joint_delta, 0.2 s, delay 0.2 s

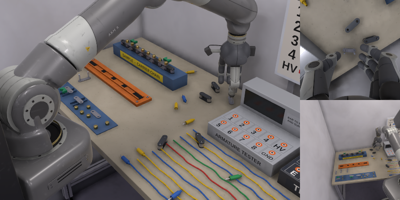R joints 8 59 -7 59 -10 71 -70, 772 -140 869, 4 3 -100, 83 56 5, 54, tips 0 -40 175, 30 38 178, 0 38 178, -30 38 178. Torso joints 748. Camera -289 -621 1557, 65 52 -55, 61 -79 -3

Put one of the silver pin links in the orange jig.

R500516500492504489511499t500500500i500500500m500500500r500500500
